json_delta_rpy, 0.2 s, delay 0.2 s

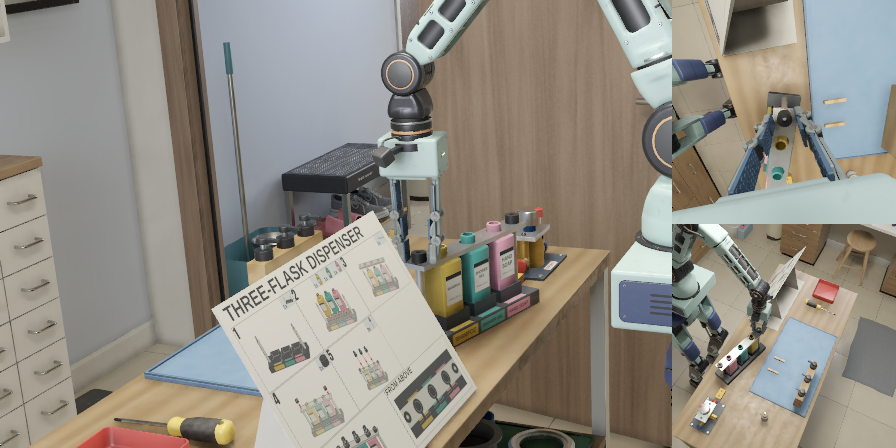R 446 -10 169, 0 -1 -100, 99 10 0, 36. Base. Camera -252 1525 694, 46 -84 -27, -88 -46 -8

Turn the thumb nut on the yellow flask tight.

{"arm": {"position": {"x": 0.3, "y": -0.2, "z": -0.1}, "rotation": {"roll": 0.0, "pitch": 0.0, "yaw": 2.6}}}
